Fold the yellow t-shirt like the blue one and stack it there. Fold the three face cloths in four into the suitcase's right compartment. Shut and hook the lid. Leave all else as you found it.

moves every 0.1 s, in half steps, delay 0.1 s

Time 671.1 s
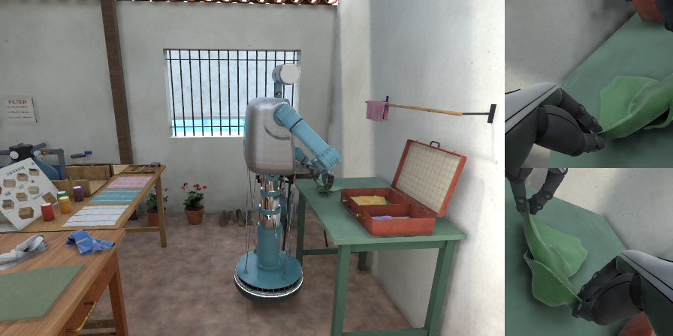C516 R613659680505600504581493558000t517537625i522552626m508552627e588590594 L604657726517599504403517481000t516463626i522448626m505448626e544609788

hold
hold
R500500502
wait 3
R506484501500494500500e514482498 L508484503e513492506
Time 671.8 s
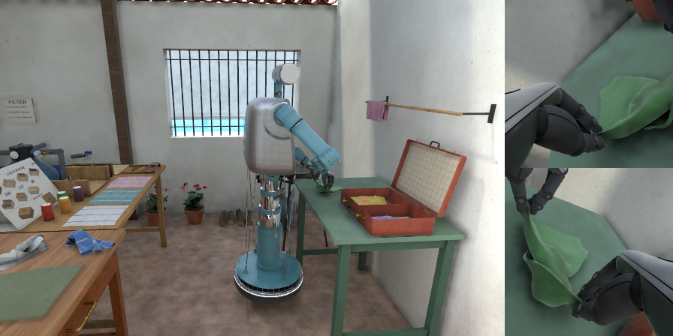C516 R613659681505600504581493558000t517537625i522552626m508552627e588590594 L604657726517599504403517481000t516463626i522448626m505448626e544609788

R512466503500486500500 L517468506500502500500
R516458502500482500500 L523460507
R516458502500480500500 L521460507500502500500
R516458502500480500500 L521458505498504500500
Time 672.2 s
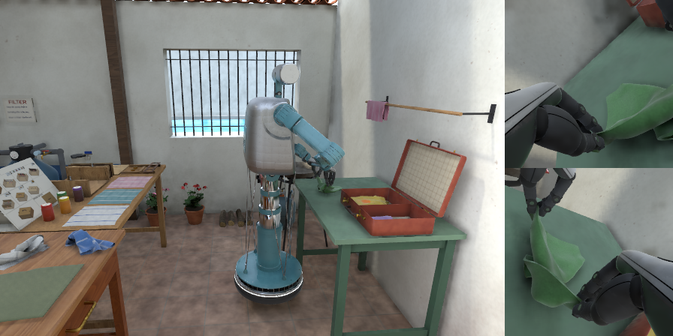C516 R616652681505600505575493565000t517537625i522552626m508552627e591585593 L608651727517599503403517482000t516463626i522448626m505448626e547607789

R516458502500482500500 L519460508
R514458502500482500500 L521460507500502500500
R514458502500482500500 L521460507500504500500
R516458502500482500500 L521460507
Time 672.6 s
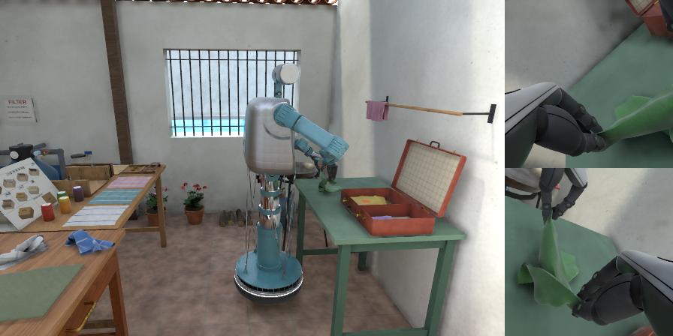C516 R619643681505600505566493575000t517537625i522552626m508552627e595577590 L612642728517599502403517484000t516463626i522448626m505448626e550605791

R517458504500480500500 L521460507500502500500e525486509
R521456504498482502500e524446501 L523460507500502500500
R525456503498482502500i497481491e525442505 L527458507500502500500
R527456505498482500500 L529456508500502500500
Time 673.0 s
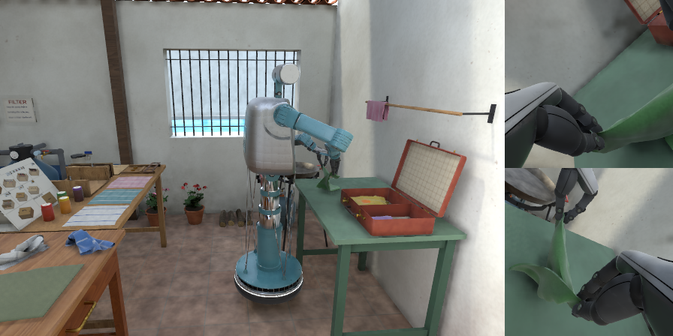C516 R623634682504600505555494583000t518537625i522552626m508551627e600568589 L617634730517599502402517486000t516463626i522448626m505448626e555602793

R525458505496484500500 L529456508
R525458505496484502500 L529456508500502500500
R527456505496484502500 L529456508500502500500
R527456505498482502500 L531456508
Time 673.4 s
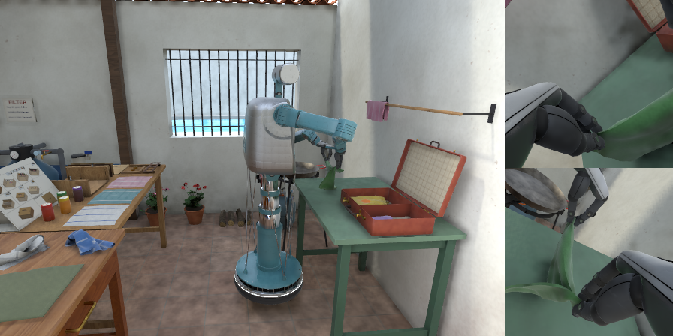C516 R628625683502600503544496590000t517537625i521552626m508551627e604556591 L623625732517599502402517488000t516463626i522448626m505448626e560599793

R527456505498482500500 L531456508500502500500
R527456505498484500500 L529456508
R525456505496484502500 L529456508500502500500
R525456505496484502500e508466515 L529456508500502500500e529474505
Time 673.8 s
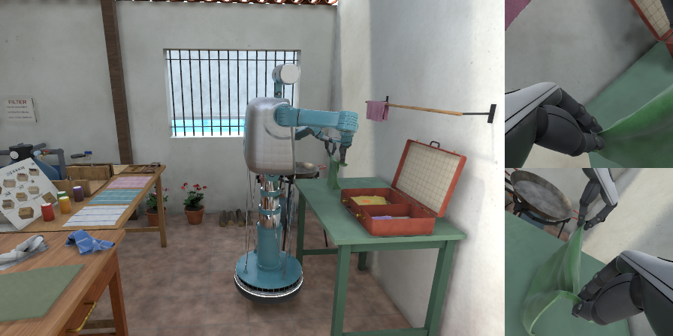C516 R634615684501600502533498595000t518537625i521552626m508551627e606547593 L629615733517599501402517489000t516463626i522448626m505448626e566596793

R527456507498484500500e508474517 L529456508500502500500
R527456505498484500500 L529458508500502500500
R523460505498484502500 L527460509
R515474504498488500500 L517474506500502498500
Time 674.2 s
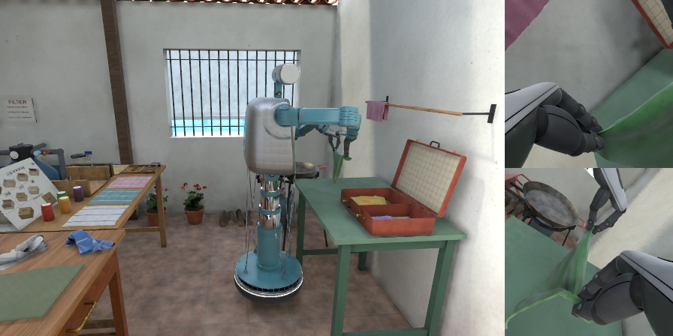C516 R639606685500600500521500598000t518537625i521552626m507551626e608541596 L636606735517599501402517490000t516463626i522448626m505448626e572591793

R504490501 L506490501
R500498500500500500500
hold
hold
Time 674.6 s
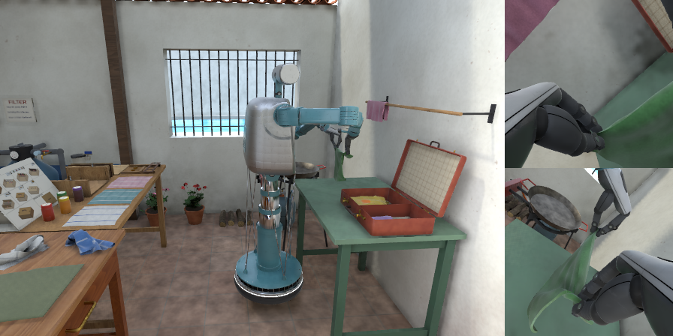C516 R640604685500600500518500598000t518537625i521552626m507551626e608541598 L637604735517598501402517491000t516463626i522448626m505448626e574590793

hold
hold
hold
hold
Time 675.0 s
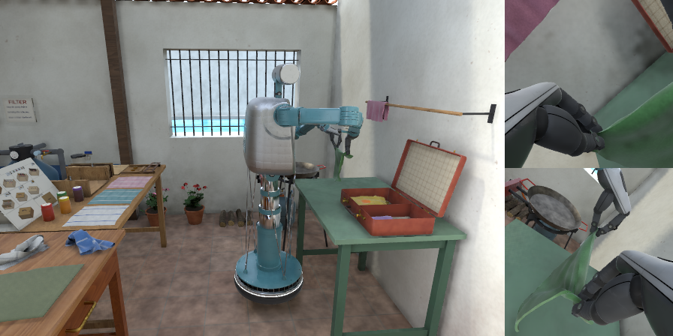C516 R640604685500600500518500598000t518537625i521552626m507551626e608541598 L637604735518598501402518491000t516463626i522448626m505448626e574590793

hold
hold
hold
hold
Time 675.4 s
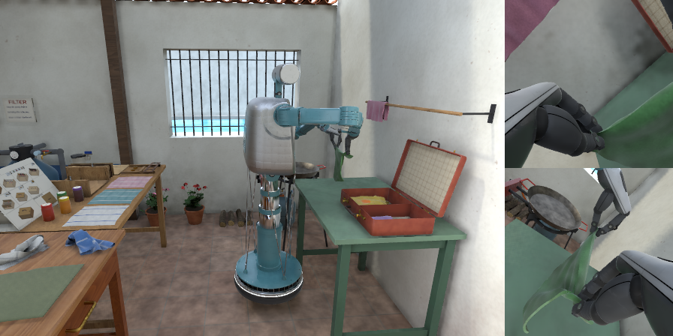C516 R640604685500600500518500598000t518537625i521552626m507551626e608541598 L637604735518598501402518491000t516463626i522448626m505448626e574590793

hold
hold
hold
hold
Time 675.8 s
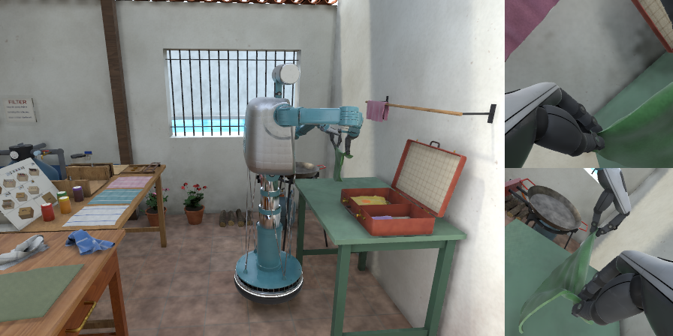C516 R640604685500600500518500598000t518537625i521552626m507551626e608541598 L637604735518598501402518491000t516463626i522448626m505448626e574590793

hold
hold
hold
hold
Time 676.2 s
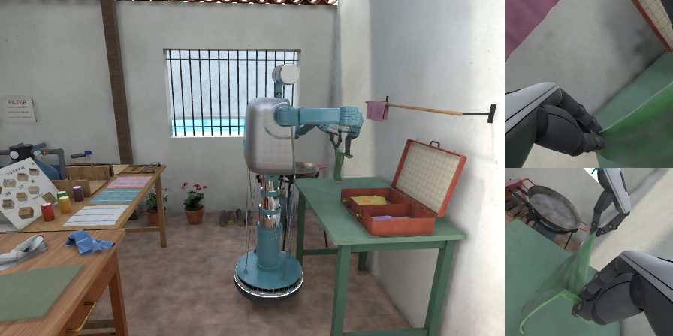C516 R641604685500600500518500598000t518537625i521552626m507551626e608541598 L637604735518598501402518491000t516463626i522448626m505448626e574590793

hold
hold
hold
hold
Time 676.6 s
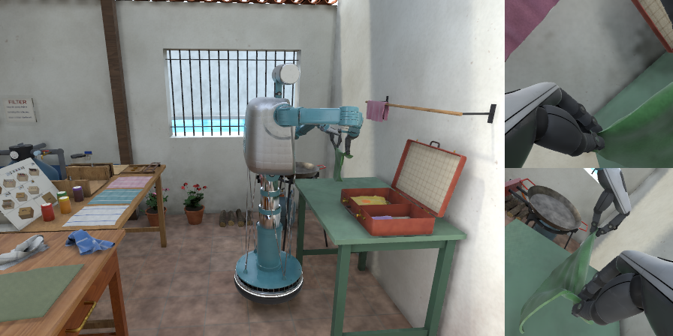C516 R640604685500600500518500598000t518537625i521552626m507551626e608541598 L637604735518598501402518491000t516463626i522448626m505448626e574590793

hold
hold
hold
hold
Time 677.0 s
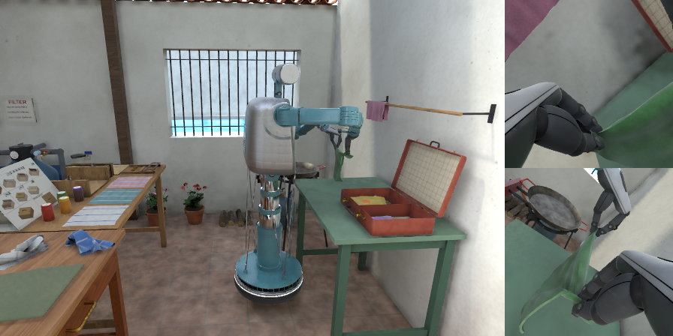C516 R640604685500600500518500598000t518537625i521552626m507551626e608541598 L637604735518598501402518491000t516463626i522448626m505448626e574590793

hold
hold
hold
hold
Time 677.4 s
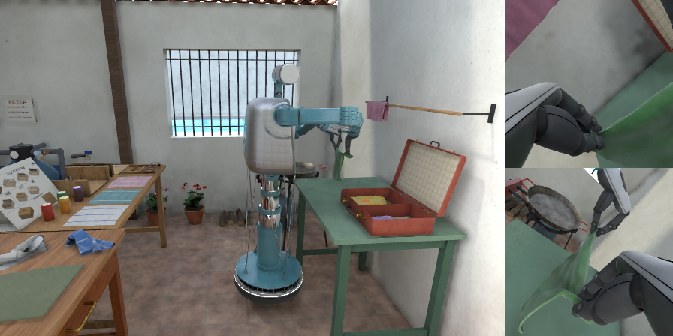C516 R640604685500600500518500598000t518537625i521552626m507551626e608541598 L637604735518598501402518491000t516463626i522448626m505448626e574590793

hold
hold
hold
hold
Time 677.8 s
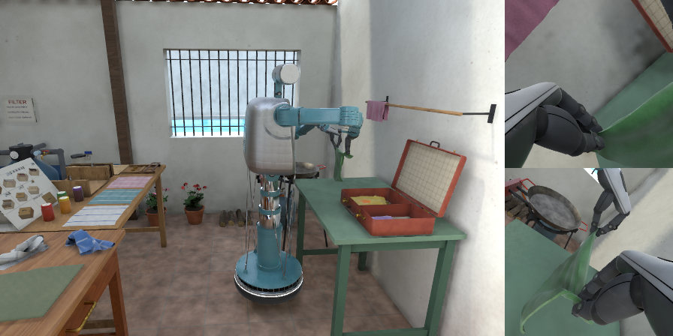C516 R640604685500600500518500598000t518537625i521552626m507551626e608541598 L637604735518598501402518491000t516463626i522448626m505448626e574590793

hold
hold
hold
hold
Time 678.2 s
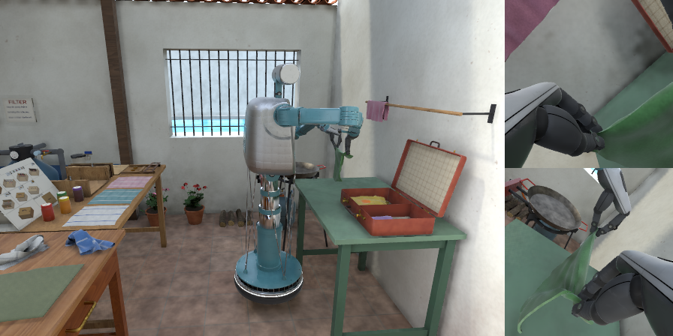C516 R640604685500600500518500598000t518537625i521552626m507551626e608541598 L637604735518598501402518491000t516463626i522448626m505448626e574590793

R518504502500496500500 L516504502
R538508501500494500500 L535508506
R549510502500494500500 L543510507
R549510504500494500500 L543510505
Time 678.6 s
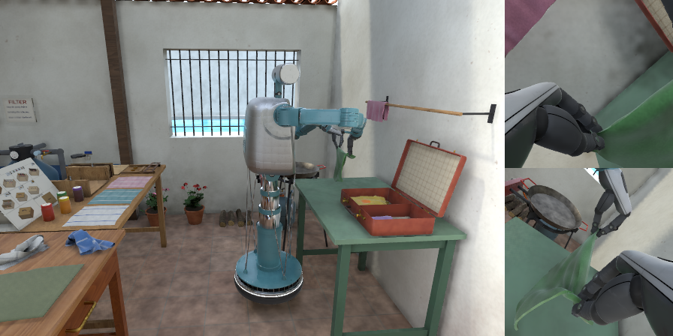C516 R646605685500600500515500599000t518537625i521552626m507551626e609543599 L642605736517598501402517491000t516463626i522448626m505448626e574589792

R547510504500494500500 L541510505
R547510502500494500500 L541508505502500500500
R547510502500494500500e513512537 L543508505
R549510504500494498500 L543510505500500500500
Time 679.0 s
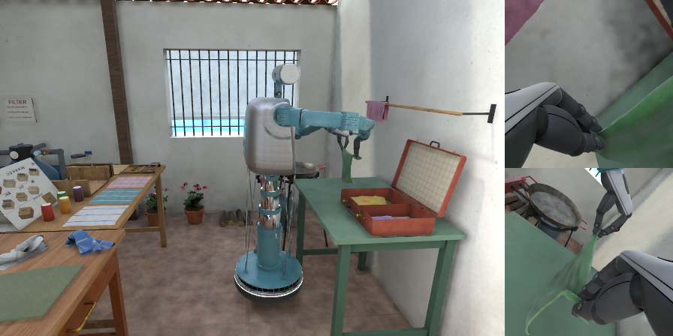C516 R656607686500600500510500599000t518537625i521552626m507551626e612547606 L651607737517598502402517491000t516463626i522448626m505448626e577589790

R549510504500494498500 L541510507
R545512503500494500500 L539510507
R539520503500496500500 L535520506
R531530502 L531530502
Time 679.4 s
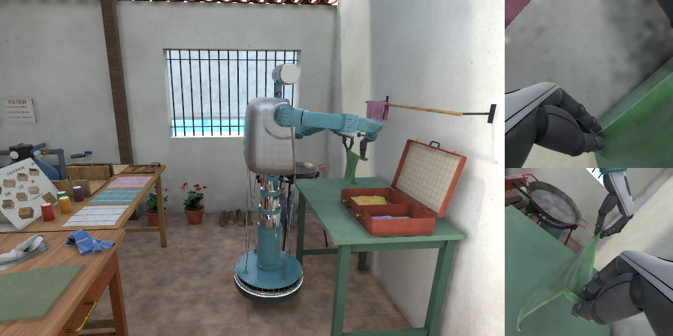C516 R665609686499600500506500600000t518537625i521552626m507551626e614551614 L659609738517599502402517491000t516463626i522448626m505448626e580588787

R527534503 L527534503
R529534503 L527536503
R529536503 L527536505
R525536503 L523536503e503502494
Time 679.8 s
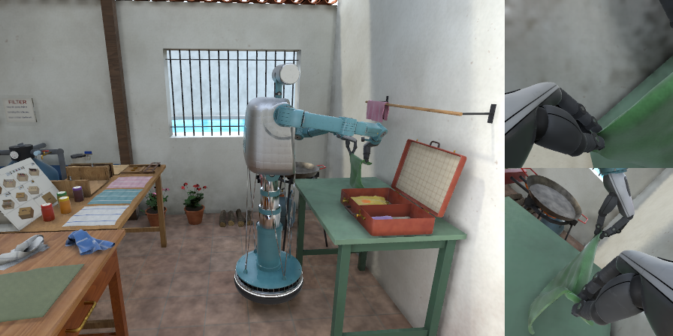C516 R671617687499600500506500600000t518537625i521552626m507551626e615556623 L665617738517599502402517491000t516463626i522448626m505448626e581589785

R500536500 L498534500
R471534497 L471534497
R457534493e493508446 L457534495
R455534493e494506452 L455534493
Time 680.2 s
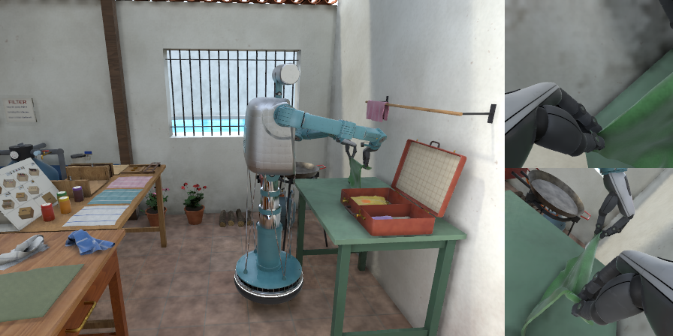C516 R670624687500600500506500600000t518537625i521552626m507551626e615560625 L664624738517599502402517491000t516463626i522448626m505448626e579591785

R457536495e493510461 L455536495
R455536495e491512463 L455536497
R455528495e492508465 L457528495
R455522495e492504467 L457522495
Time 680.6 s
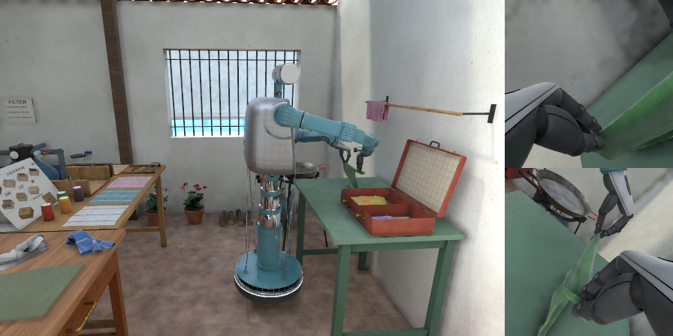C516 R660632686500600500506500600000t518537625i521552626m507551626e613562616 L654631737517598502402517491000t516463626i522448626m505448626e572595788

R457520495e492502471 L457522495
R457520495e493502473 L457522495
R455520495e493502475 L455520495
R455520495e493500477 L455520495
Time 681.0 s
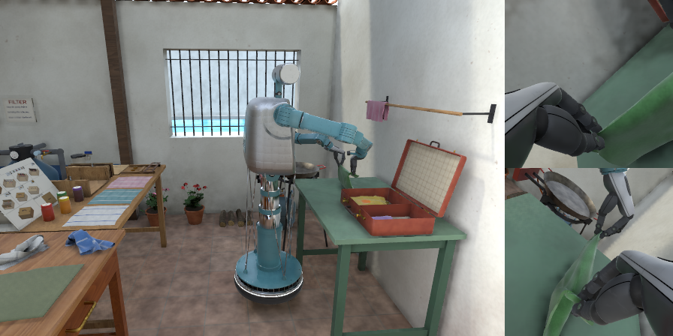C516 R651636685500600500506500600000t518537625i521552626m507550626e611562610 L645636736517598502402517491000t516463626i522448626m505448626e566598790

R457520495e494500481 L457520497
R457520495e494500481 L457520495
R455516493e494498481 L455518495
R453514494e494496481 L453514496
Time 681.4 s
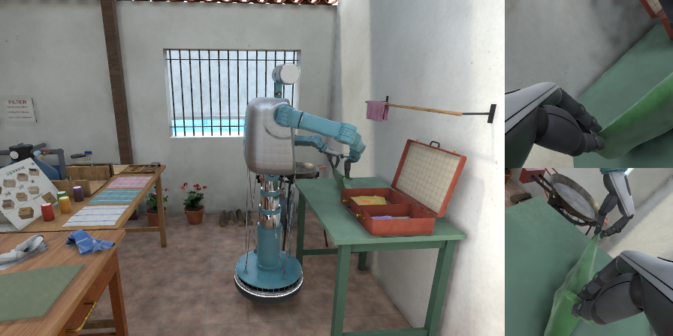C516 R642640684500600500506500600000t518537625i521552626m507550626e609562605 L636640736517598502402517491000t516463626i522448626m505448626e560601792

R453512496e494494483 L453512496
R453512496e496494486 L453514494
R453510496e496492486 L453512496
R453512494e496494486 L453512496
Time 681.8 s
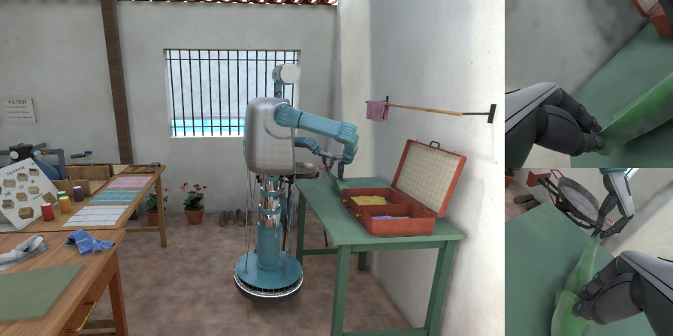C516 R632643683500600500506500600000t518537625i521552626m507550626e608561601 L626643735517598502402517491000t516463626i522448626m505448626e554602794

R453512494e494498487 L453512494
R457510495e495500491 L457512495
R471506497e497500494 L473506497
Re500500498 L490502499
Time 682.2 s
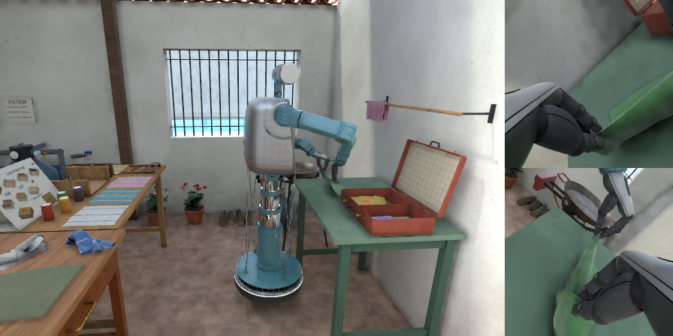C516 R622645683500600500506500600000t518537625i521552626m507550626e607561599 L616645734517598501402517491000t516463626i522448626m505448626e548603795

R500500500500498502500
hold
R500500500500500500500
hold
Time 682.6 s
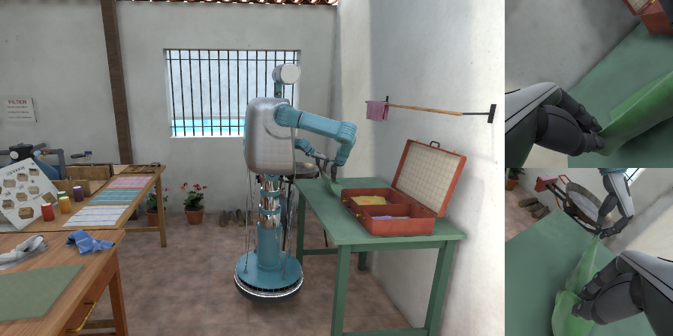C516 R622645682499600500505500600000t518537625i521552626m507550626e607561599 L616645734517599502402517491000t516463626i522448626m505448626e547603796

hold
hold
R488502499 L490502499
R476502499 L478502501
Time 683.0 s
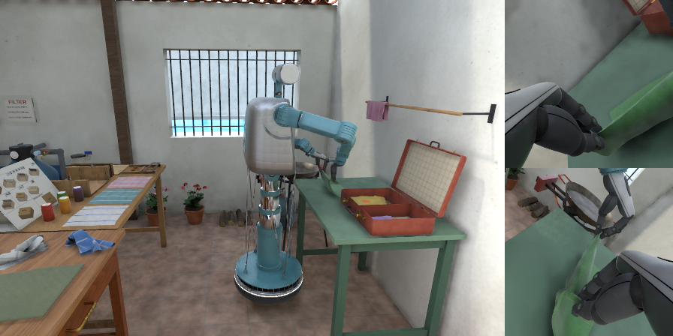C516 R622645682500600500506500600000t518537625i521552626m507550626e607561598 L616645734517599502402517491000t516463626i522448626m505448626e547603796

R471502497 L472502501
R472502499 L472502501
R472504499 L472504499
R471504497 L472502499
